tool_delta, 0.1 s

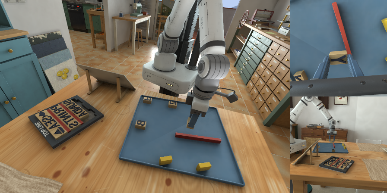R 215 378 379, 1 100 0, -34 0 -94, 41. Base. Camera 460, 5 59 80, 100 -8 0

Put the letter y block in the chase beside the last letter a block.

R444515499500500505492 B500500500
